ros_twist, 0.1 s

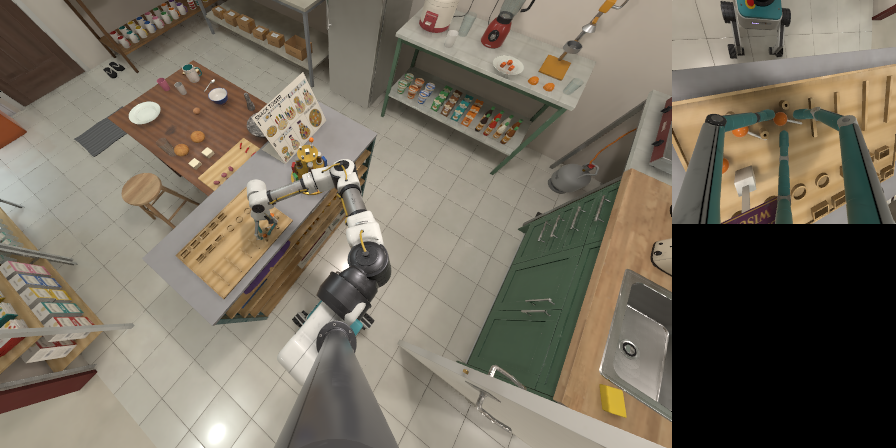R 540 -98 39, -9 34 -94, 58 79 22, 33, tips 0 -23 199, 20 11 200, -19 11 200. Base. Head -50 68. Camera 15 -52 1119, 24 -28 -93, -76 -65 0

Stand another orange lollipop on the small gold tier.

twist: {linear: {x: 0.000, y: 0.004, z: -0.031}, angular: {x: 0.00, y: 0.00, z: 0.00}}
gripper: {position: 0.033}
thumb: {thumb_x: 0.000, thumb_y: 0.000, thumb_z: 0.000}
index: {index_x: 0.000, index_y: 0.000, index_z: 0.000}
middle: {middle_x: 0.000, middle_y: 0.000, middle_z: 0.000}
cmd_vel: {linear: {x: 0.000, y: 0.000}, angular: {z: 0.00}}
head: {pan: 0.00, tilt: 0.00}
